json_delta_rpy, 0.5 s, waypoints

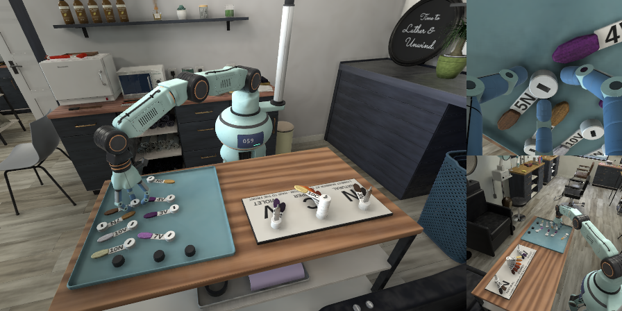R 455 -537 20, -1 0 -100, 92 39 -1, 41, tips 0 -29 147, 24 14 146, -25 14 147. Base. Camera 1099 -296 567, -83 16 -53, 21 98 -3

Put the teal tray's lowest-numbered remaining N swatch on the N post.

{"arm": {"position": {"x": 0.2, "y": -0.1, "z": 0.7}, "grip": 0.21, "thumb": {"thumb_x": 0.0, "thumb_y": 7.2, "thumb_z": 0.0}, "index": {"index_x": -5.2, "index_y": -2.6, "index_z": 0.0}, "middle": {"middle_x": 5.9, "middle_y": -2.7, "middle_z": 0.0}}}
